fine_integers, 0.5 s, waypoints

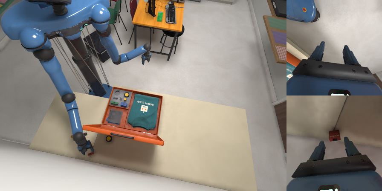R 671 -360 73, 41 -12 -91, 29 96 0, 62. L 192 562 151, 0 0 -100, 0 100 0, 60. Base. Camera 961 -76 1377, -33 28 -90, 56 82 5
67091,-35979,7322,3950,26776,-893,6248,19158,56231,15077,-37,-31401,-45,6026,0,0,0

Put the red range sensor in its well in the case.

68461,-36145,3495,4072,26775,-916,5648,19154,56235,15076,-43,-31405,-62,6026,4,4,1
